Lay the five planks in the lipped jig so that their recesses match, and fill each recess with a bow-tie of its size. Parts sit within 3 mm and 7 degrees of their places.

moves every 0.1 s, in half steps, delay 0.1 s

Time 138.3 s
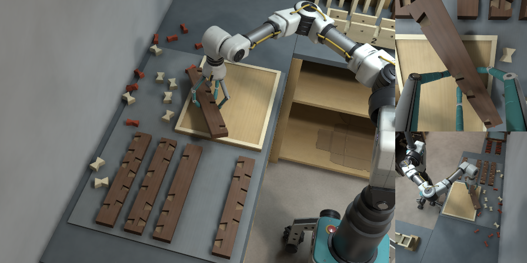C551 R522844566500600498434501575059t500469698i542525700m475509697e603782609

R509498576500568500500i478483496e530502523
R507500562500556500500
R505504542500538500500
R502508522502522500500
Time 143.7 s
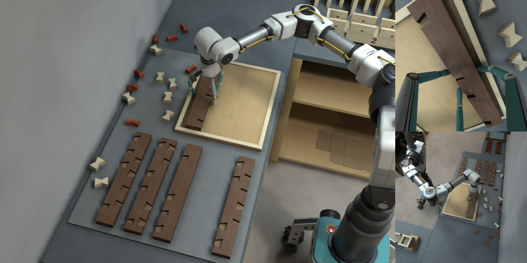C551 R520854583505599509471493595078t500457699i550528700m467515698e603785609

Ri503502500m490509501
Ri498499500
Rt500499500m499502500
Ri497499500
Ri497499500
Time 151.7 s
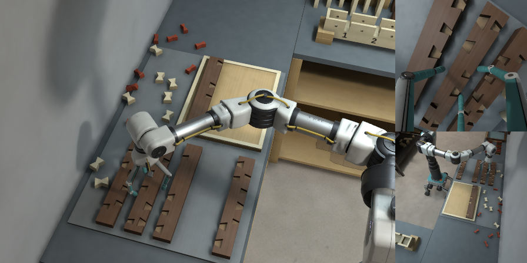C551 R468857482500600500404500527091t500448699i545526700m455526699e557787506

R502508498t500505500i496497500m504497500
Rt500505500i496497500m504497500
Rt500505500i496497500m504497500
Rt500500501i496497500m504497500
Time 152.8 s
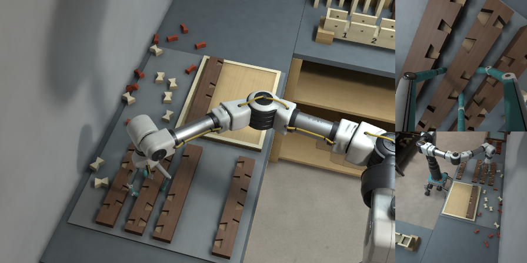C551 R468860483500600500404500527077t500453699i540523700m464521700e557789506

Rt500515498i483490497m515490496
Rt500516498m515489496
Rt500519497i490489498m512487497
R502496496i494488498m507486498
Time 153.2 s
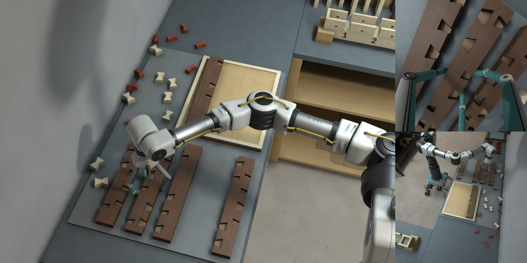C551 R468860483500600500404500527064t500455699i529521698m473520698e557789506

R502490496t500517498i495488498
R502482496i496487498m506485498
R502460498e496476494
R504438498i496487499m504485498
R504424500
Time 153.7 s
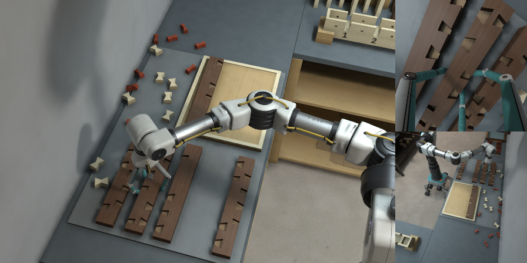C551 R468857482500600500404500527063t500454699i529519698m473519699e557786506

R508424504i497488499m503485498
R516442520
R529464539i499487499m502485498
R547482565
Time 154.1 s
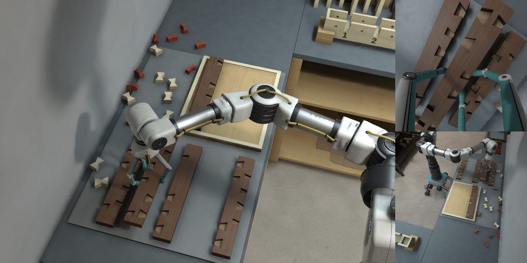C551 R468846483500600500404500527063t500453699i529519699m473518699e558782507

R560490587e556502583
R572494601e566502591
R576494607e572502589
R576496609498500498500e574506583
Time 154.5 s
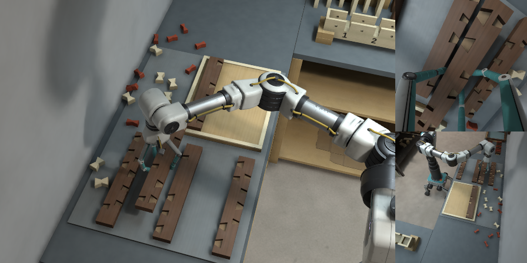C551 R477844497499600500404499527063t500453699i529518699m472518699e567781521

R576498609e576508577
R574496609e575506569
R576494609500498500500e577506565
R576494609e577506559
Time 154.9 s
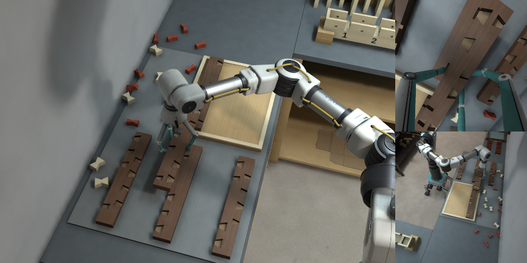C551 R490845517500600499404500527063t500453699i529518699m472518699e581782536

R576496609e577506553
R574496609e577504547
R574494609498500498500e575504541
R576494609e569504535
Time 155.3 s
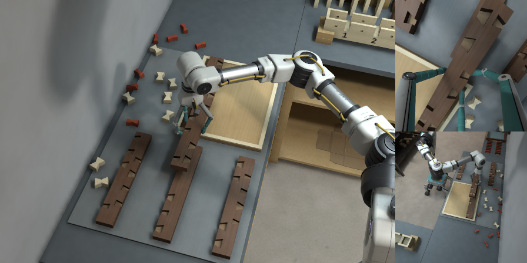C551 R503845536499600499404499526063t500453699i529518699m472518699e595783546

R576494609e567506531
R576494609e567504527
R576494607e564504525
R572496605e558504519
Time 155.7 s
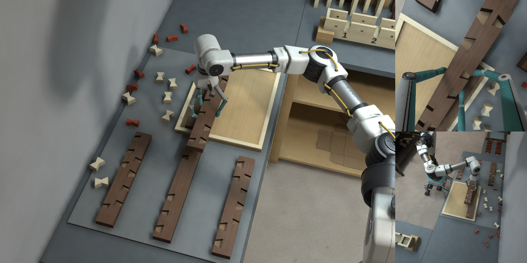C551 R516844555500600497404500526063t500453699i529518699m472518699e608783552

R568496599500498500500e554504515
R558498583
R547502563
R529508537
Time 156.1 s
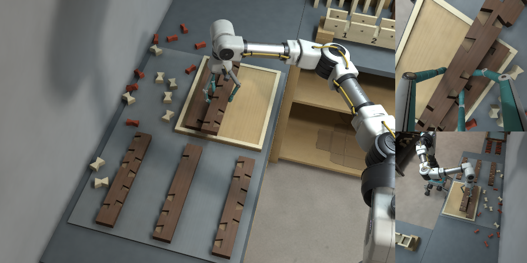C551 R528844573499600497403500526063t500453699i529518699m472518699e619784556

R514510518
R506506504
R502504498
hold
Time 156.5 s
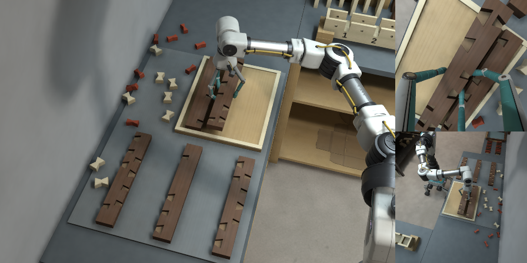C551 R531847579499600497403500526063t500453699i529518699m472518699e621785556

hold
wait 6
R502496498
R502496500
R500502502500502502500
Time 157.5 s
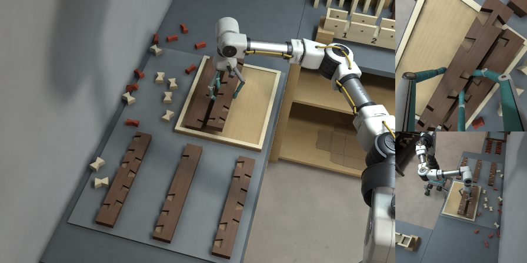C551 R531848579499600497403500526063t500453699i529518699m472518699e621785556

R500508504
R500516504
R502520502
R502518498
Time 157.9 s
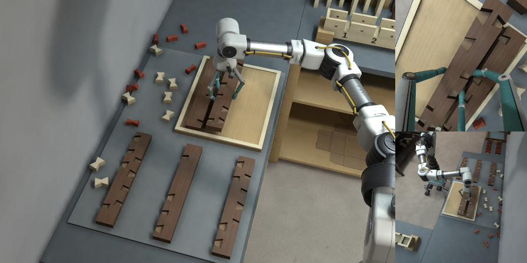C551 R531849580499600497404499526063t500453699i529518699m472518699e621785557

R502514496
R502506498
R502500500
R502496504i500488498m504486498
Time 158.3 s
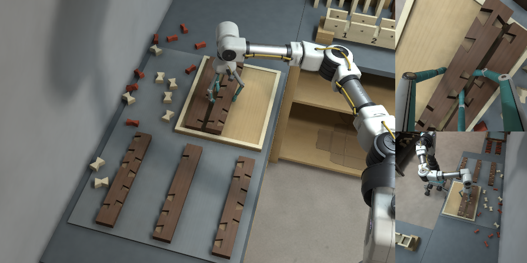C551 R531853580499600497404499526063t500453699i529518699m472518699e622787557

R504496504502500500500
R502500502
R502502498504500500500
R502504496504500498500
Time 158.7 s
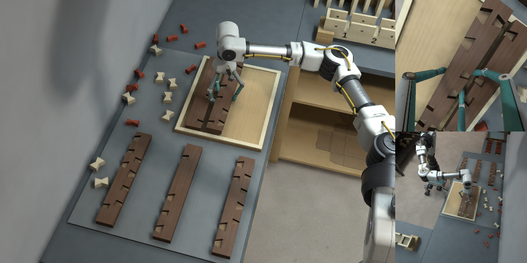C551 R531854581499600498404499526063t500453699i530518699m473518699e622787557

R502502496504500498500
R502500496
R502498498502500500500
hold
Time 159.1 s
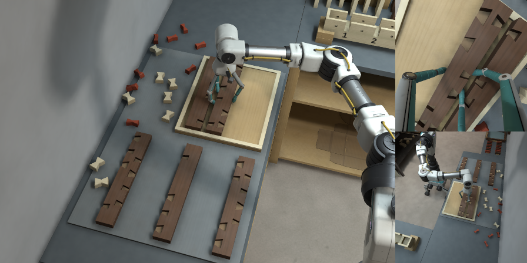C551 R531855581500600500404500527063t500453699i530518699m473518699e621787557

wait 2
R502496498t500510499i499494499m501493499
Rt500500501i499500500m500500501
Rt500499500i501500500m499500500
Rt500499500i502501500m498500500
Rt500499500i503501500m497500500
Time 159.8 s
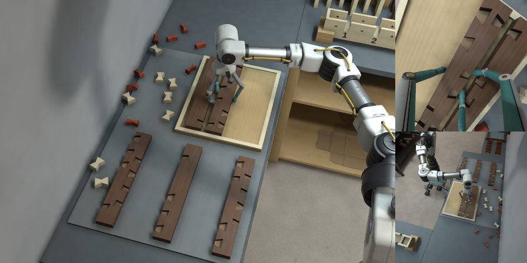C551 R531855581499600500404499527066t500450700i530519699m473519699e621787557

Rt500498500i503501500m497501500
Rt500493500i510505500m487505500
Rt500495500i510505501m484507500
Rt500499499m489505500
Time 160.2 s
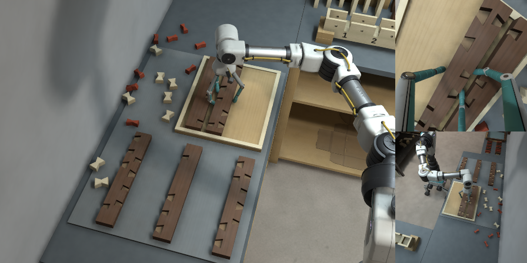C551 R531855581499600500404499527081t500445700i538522699m464522699e621787557

Rt500503500m496501500
Rt500504500i502501500
Rt500504500
R502496496500500502500t500503500i502502500
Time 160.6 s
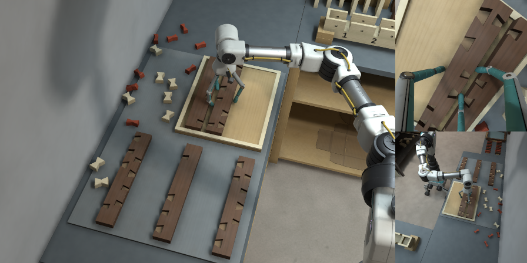C551 R531855581499600500404499527088t500447699i542524700m457525699e621787557

R504494496502500506500
R504492496504500512500
R506488496506500522500i502502499
R508484496509500530500i500500499
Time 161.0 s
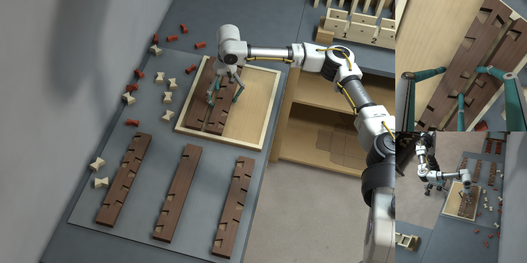C551 R531855581497600501404496526087t500450699i543525700m457525699e624787557

R510482496511500536500i499500500
R508484496509500534500
R504486496507500526500
R496490498504500516500t500502500
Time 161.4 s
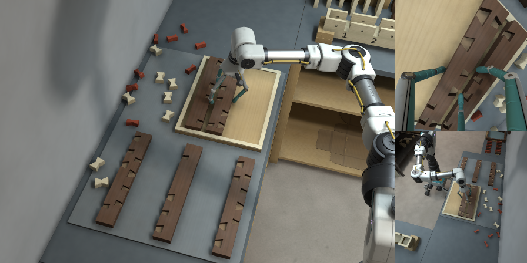C551 R531852581478597507406477526088t500449700i543525699m457525699e638788559

R486494500
R478496504500500504500t500503500
R470496507
R468496507t500504500
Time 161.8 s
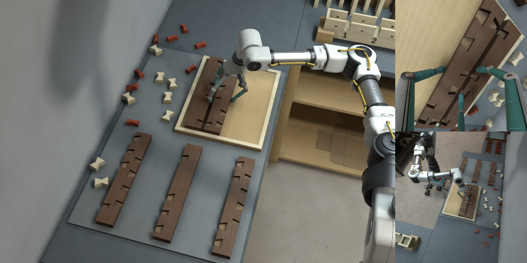C551 R528851582471595508408470525088t500448700i543525699m457525699e640788559

R468496507t500505500
R474496505t500506500
R482496502e478496498
R490496500t500507500
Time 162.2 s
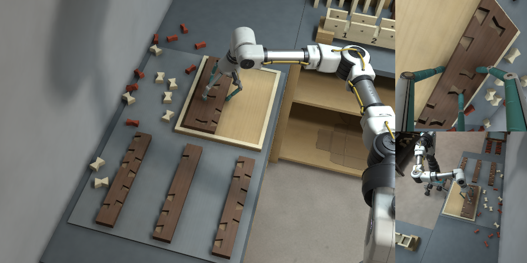C551 R524851583471595508408470525088t500448700i543525699m457525699e635788559

hold
hold
Rt500506499
hold
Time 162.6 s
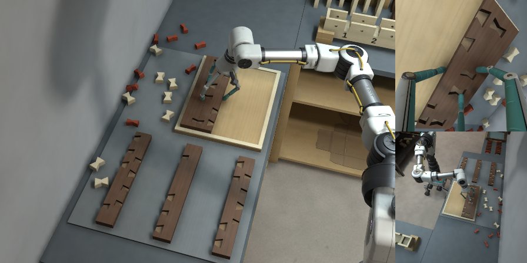C551 R523851583471595508408470525087t500450700i543525699m457525699e634788559

hold
R504496496
R508492496
R510480496t500504500
R508464496
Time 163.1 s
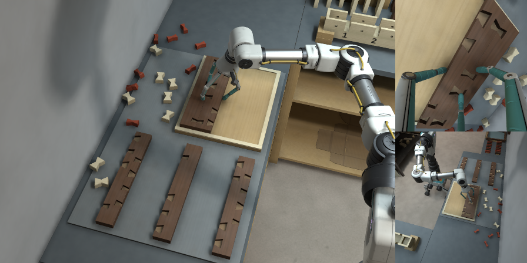C551 R523851583471595508408470525085t500453699i543525699m457525699e635788559

R506446496500500496500t500501500
R502436498498500490500t500499500
R498442498494500478500t500497500
R494456500491500468500t500496500
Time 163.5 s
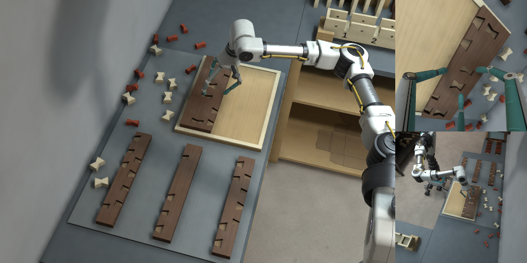C551 R524842583474596507407473526085t500454699i543525699m457525699e634786559

R492474498489500462500
R492486498491500464500
R496492496493500472500
R500494496496500482500
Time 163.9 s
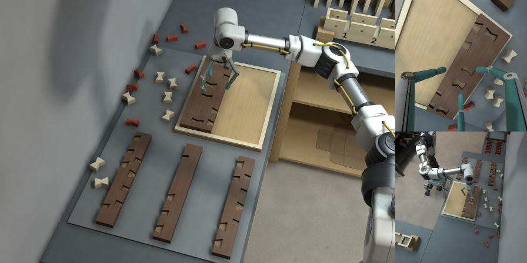C551 R524839583494600501404494527087t500450699i543525699m457525699e617783555

hold
R504496498
hold
hold
B500497500
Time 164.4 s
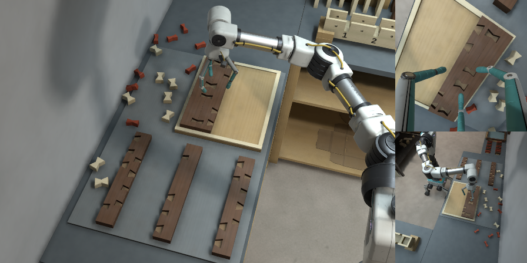C551 R524838583500600499404500526087t500450699i543525699m457525699e611782553

B500486500
B501470500
R504502506 B501456500
B502449500
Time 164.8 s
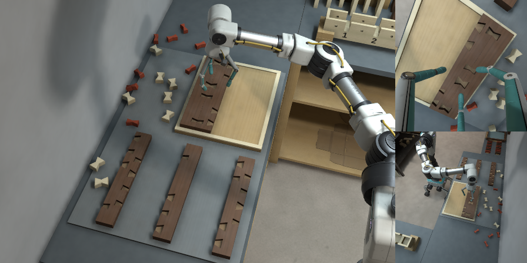C551 R525837586500600500404500526087t500450699i543525699m457525699e612782558

B501449500
B501456500
B501469500
B501486500
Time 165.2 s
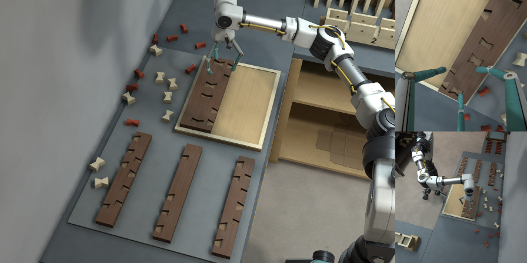C551 R532840612499600499404500527087t500450699i543525699m457525699e618782582

hold
hold
hold
hold
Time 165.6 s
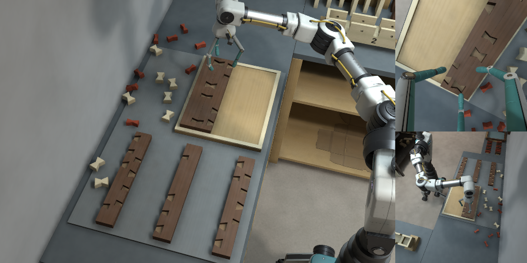C551 R531838611500600500404500526087t500450699i543525699m457525699e618782582

hold
hold
hold
hold
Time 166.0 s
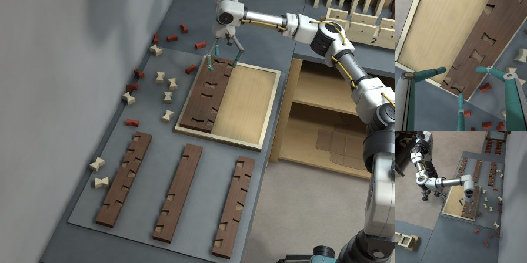C551 R531838611500600500404500526087t500450699i543525699m457525699e618782582

hold
hold
hold
hold
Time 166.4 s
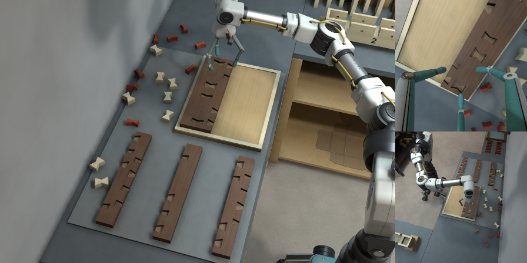C551 R531838612500600500404500526087t500450699i543525699m457525699e618782582

R502498492500498500500t500496500i504501500m497502500
R504498482500494500500t500495500i505502500m496503500
R505500456500482500500i504502500
R507500426500470500500
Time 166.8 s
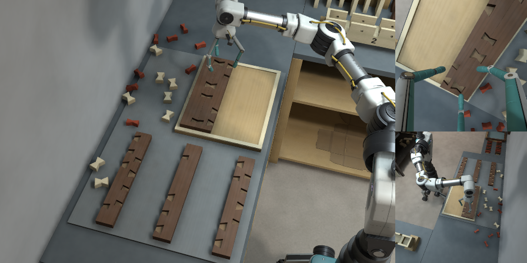C551 R531839610500600499403500525095t500446699i547527699m454527699e619782583

R506502392500456500500
R507504368500446500500
R507506354500440500500e518506506
R509506348500438500500e506502502
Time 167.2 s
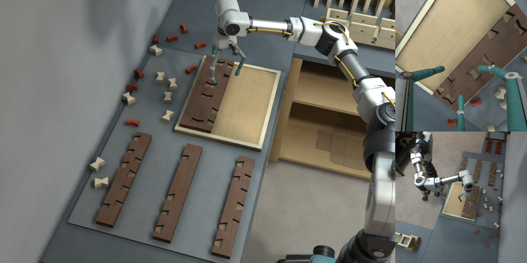C551 R532839595500600500400500503096t500446699i547527699m453528699e623784584

R509506348500438500500e500502500
R507506346498438500500e488504496
R509508348498438500500e480506494
R507508348498438498500e470504491
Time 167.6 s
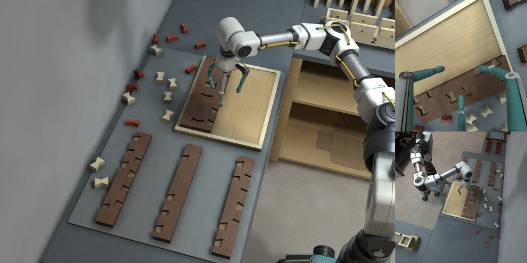C551 R533841569499600501406499466096t500446699i547527699m453528699e623784584

R509506348500436498500
R509506346500436498500
R509506348500436500500
R507506348498438500500
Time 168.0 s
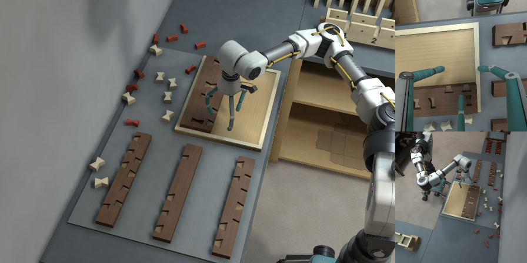C551 R534843543500600501426500433096t500446699i547527699m453528699e616784582

R507506348498438500500e433502469
R507506348498438500500e425500461
R509508348500438500500e421500454
R509506348500438500500e417504448
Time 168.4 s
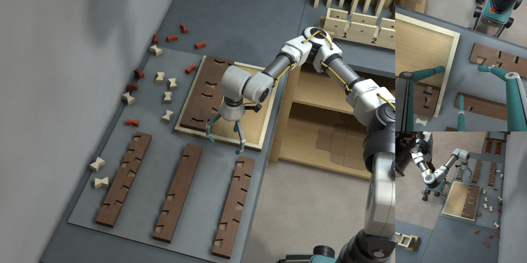C551 R535844517500600500456500410096t500446699i547527699m453528699e604784576

R509506348500438500500e413504438
R509506350498438500500e413506430
R507504354498440500500e417504426
R507504364498444500500
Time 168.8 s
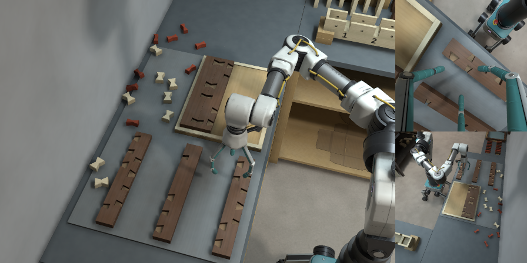C551 R536846491500600501492501400096t500446699i547527699m453528699e588784565

R508508390500454500500
R504514420500466500500
R503518454500480500500
R502520478
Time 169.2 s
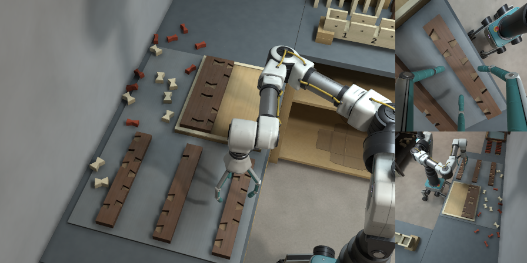C551 R537847470500600501522501402096t500446699i547527699m453528699e576785552

R502516492
R502510498
hold
hold
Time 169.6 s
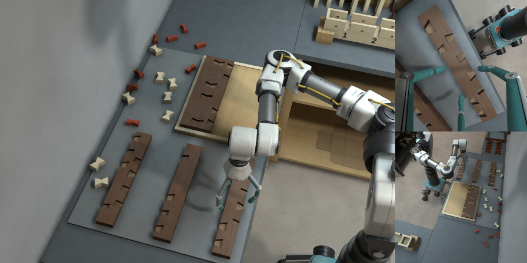C551 R538850468500600500526500403096t500446699i547527699m453528699e574787551

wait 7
R500500500
R500502502
R500510506
R500518506500502500500
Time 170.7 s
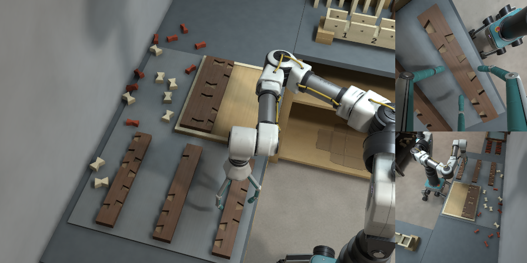C551 R537851468500600500525500403096t500446699i547527699m453528699e575788551

R502528504
R502536502t500503500i498499500m502498500
R502536500t500505500i496497500m504497500
R500530498t500505500m504497500
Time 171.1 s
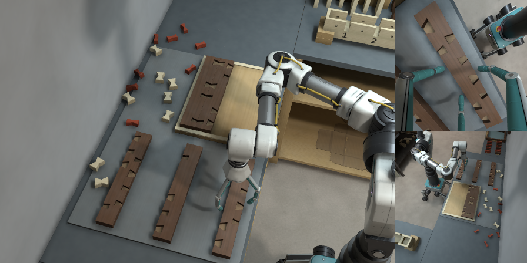C551 R537856469500600500524500403094t500447699i546527699m454527699e576791552

R502518498t500505500i496498500m505497500
Rt500505500i495498500m504498500
R502500498t500505500m504498500
Rt500505500i496498500m504498500
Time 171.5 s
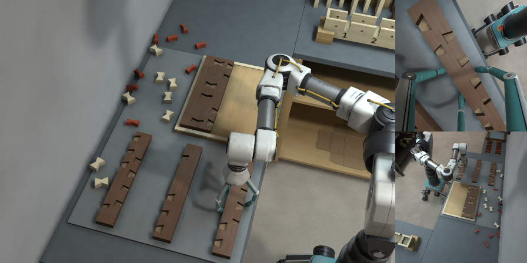C551 R537860469500600500525500403082t500453699i542524699m459524699e576793552

Rt500505500i496497500m504498500
Rt500505500i500499500m504498500
R500500496500500500500t500505500m504498500
Rt500501500i499499500m501500500
Rt500505499i490494499m507496499
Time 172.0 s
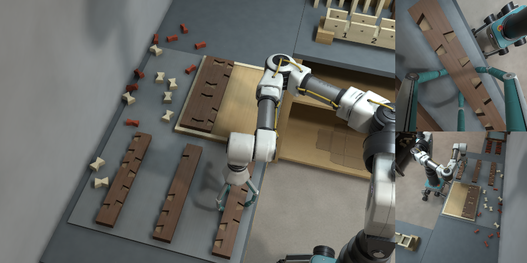C551 R537860469500600500525500403074t500459699i542524699m464521699e576793552

R502498498t500510498i482491498m513493498
Rt500513498i478489497m517491497
Ri478488496m513496498
Rt500513498i478487496m512500498
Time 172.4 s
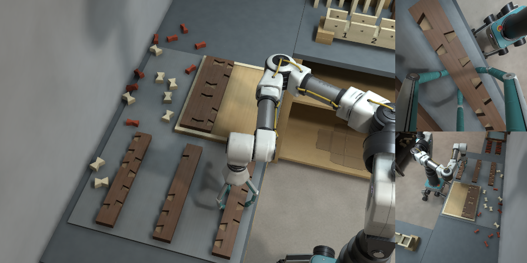C551 R537860469500600500525500403065t500463699i540524699m470513698e576793552

Ri479485496m512502498
Rm512503498
Rt500510498i480484496m513503498
R502492498
R502484498i479483496m513504498
R502462498
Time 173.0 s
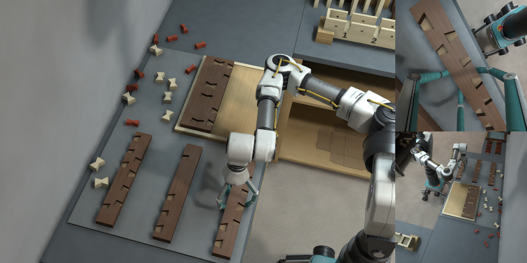C551 R537860469500600500524500403063t500466698i541525699m471515698e576793552

R502442498t500510498i476487496m512494497
R502428500
R502428504e506458510
R502446524
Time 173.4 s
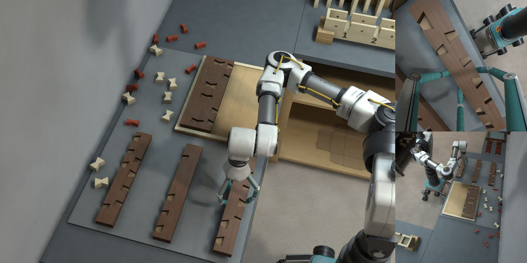C551 R537852469500600500525500403060t500468698i541526700m473511698e576789552

R503466546t500507499i478484496m512502498
R505484576
R506492602498500500500
R506494620
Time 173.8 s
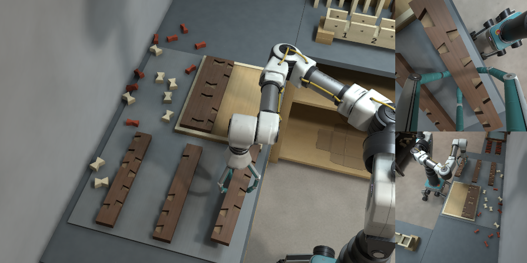C551 R538845479500600500525500403059t500469698i542525700m474510698e583785560

R508496628i478484496m512503498
R509498630e593504570
R508498628e591502562
R506496628e589500554
